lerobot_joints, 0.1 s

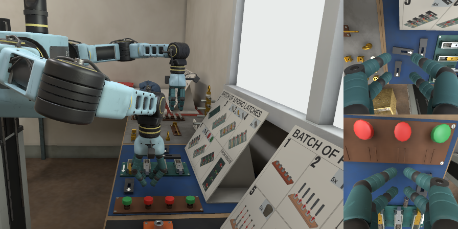R joints 84 54 -102 120 -101 76 65, 391 -168 53, -1 4 -100, -100 -5 0, 9, tips 19 -13 131, 19 12 131, -19 13 131, -19 -12 131. L joints 98 44 -93 94 -84 92 -41, 508 196 190, 0 0 -100, 0 -100 0, 30, tips 18 23 131, 19 -23 131, -19 -23 131, -19 23 131. Torso joints 664. Base. Camera 371 -888 419, 11 97 -24, 99 -10 4
{"right_j1.pos": 83.8, "right_j2.pos": 53.7, "right_j3.pos": -101.5, "right_j4.pos": 120.2, "right_j5.pos": -100.7, "right_j6.pos": 75.8, "right_j7.pos": 64.8, "right_grip.pos": 8, "right_thumb_x.pos": 18.7, "right_thumb_y.pos": -13.1, "right_thumb_z.pos": 131.1, "right_index_x.pos": 18.6, "right_index_y.pos": 12.3, "right_index_z.pos": 131.1, "right_middle_x.pos": -18.6, "right_middle_y.pos": 12.6, "right_middle_z.pos": 131.0, "right_ring_x.pos": -18.6, "right_ring_y.pos": -12.2, "right_ring_z.pos": 130.9, "left_j1.pos": 98.1, "left_j2.pos": 44.5, "left_j3.pos": -93.4, "left_j4.pos": 93.6, "left_j5.pos": -84.2, "left_j6.pos": 91.6, "left_j7.pos": -40.8, "left_grip.pos": 27, "left_thumb_x.pos": 18.5, "left_thumb_y.pos": 23.2, "left_thumb_z.pos": 131.1, "left_index_x.pos": 18.6, "left_index_y.pos": -22.9, "left_index_z.pos": 131.4, "left_middle_x.pos": -18.6, "left_middle_y.pos": -23.2, "left_middle_z.pos": 131.4, "left_ring_x.pos": -18.6, "left_ring_y.pos": 23.2, "left_ring_z.pos": 131.4, "t1.pos": 664.0, "forward.pos": 0.0, "left.pos": 0.0, "turn_left.pos": 0.0}

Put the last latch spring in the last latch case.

{"right_j1.pos": 84.1, "right_j2.pos": 52.6, "right_j3.pos": -100.5, "right_j4.pos": 120.3, "right_j5.pos": -97.6, "right_j6.pos": 75.1, "right_j7.pos": 48.1, "right_grip.pos": 18, "right_thumb_x.pos": 18.7, "right_thumb_y.pos": -18.2, "right_thumb_z.pos": 130.9, "right_index_x.pos": 18.6, "right_index_y.pos": 18.1, "right_index_z.pos": 130.8, "right_middle_x.pos": -18.6, "right_middle_y.pos": 17.8, "right_middle_z.pos": 130.9, "right_ring_x.pos": -18.6, "right_ring_y.pos": -18.4, "right_ring_z.pos": 130.7, "left_j1.pos": 98.0, "left_j2.pos": 44.5, "left_j3.pos": -93.4, "left_j4.pos": 93.5, "left_j5.pos": -84.2, "left_j6.pos": 91.6, "left_j7.pos": -40.9, "left_grip.pos": 27, "left_thumb_x.pos": 18.5, "left_thumb_y.pos": 23.2, "left_thumb_z.pos": 131.1, "left_index_x.pos": 18.6, "left_index_y.pos": -23.5, "left_index_z.pos": 131.0, "left_middle_x.pos": -18.6, "left_middle_y.pos": -23.5, "left_middle_z.pos": 131.4, "left_ring_x.pos": -18.6, "left_ring_y.pos": 23.2, "left_ring_z.pos": 131.5, "t1.pos": 664.0, "forward.pos": -0.1, "left.pos": 0.0, "turn_left.pos": 0.0}
